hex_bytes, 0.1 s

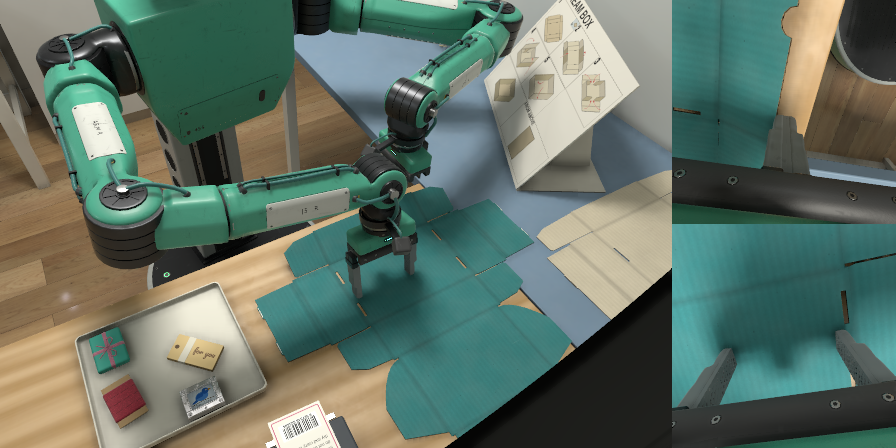R 92 769 566, 10 98 -19, -88 0 -47, 100. L 133 740 768, 0 100 1, -50 -1 87, 0. Base. Camera 1585, 1 74 67, 100 -1 0

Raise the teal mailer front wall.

8008008008008008001748037B67B8800800800FFF800800800
